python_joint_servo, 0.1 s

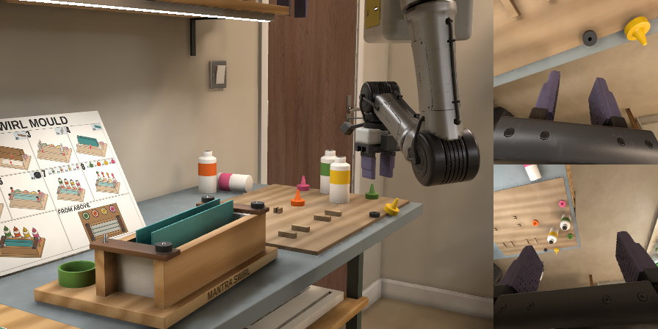R joints 32 131 -38 130 118 -70 40, 250 -500 516, 0 0 -100, -49 -87 0, 94. L joints -8 12 -78 125 -6 -111 15, 62 -24 125, 0 0 -100, -87 -49 0, 39. Torso joints 740. Base. Camera 307 1485 388, 4 -99 -16, -100 -4 0
right.servo_j([0.551, 2.289, -0.665, 2.266, 2.057, -1.219, 0.696])
right.gripper.move(0.094)
left.servo_j([-0.147, 0.212, -1.370, 2.182, -0.107, -1.943, 0.270])
left.gripper.move(0.039)
torso.move(0.740)
base.move(0.000, 0.000, 0.000)

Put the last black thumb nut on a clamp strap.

left.servo_j([-0.167, 0.186, -1.379, 2.079, -0.125, -1.864, 0.297])
